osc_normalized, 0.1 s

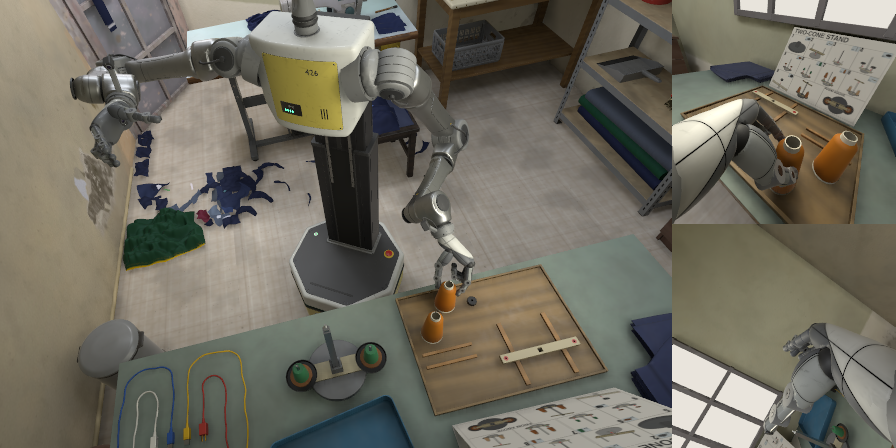R 532 -183 607, 23 97 8, 97 -22 -5, 104, tips 9 -10 133, 25 112 135, 7 113 135, -11 113 131. L 378 503 93, 68 -4 -73, -7 -100 0, 24, tips 14 -20 134, 16 -75 135, 7 -47 77, -11 -43 69. Base. Camera 965 495 1104, -54 -29 -79, -37 92 -9

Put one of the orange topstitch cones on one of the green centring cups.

[0.000, 0.000, 0.000, 0.000, 0.000, 0.000, -1.00, 0.000, 0.000, 0.000, 0.000, 0.000, 0.000, 0.000, 0.000, 0.000, 0.000, 0.000, 0.000, 0.000, 0.000, 0.044, 0.000, 0.000, 0.000, 0.81, 0.001, -0.010, -0.001, 0.000, 0.010, -0.002, 0.000, -0.001, -0.014, 0.000, 0.000, -0.008, 0.000, 0.000, 0.000]
